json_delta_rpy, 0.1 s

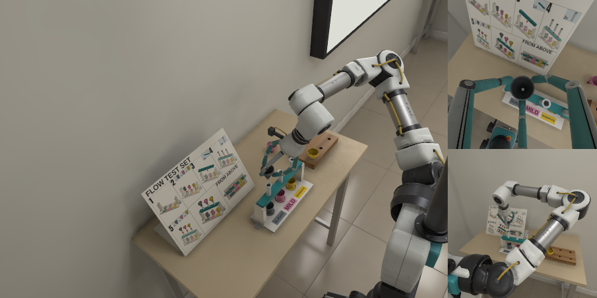R 508 -47 251, 49 15 -86, -14 -96 -25, 43, tips 0 -28 199, 24 14 200, -24 14 199. Base. Camera 106 629 1133, 47 -54 -69, -82 -57 -11

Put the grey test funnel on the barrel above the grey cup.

{"arm": {"position": {"x": 0.0, "y": 0.3, "z": -1.5}, "grip": 0.16}}
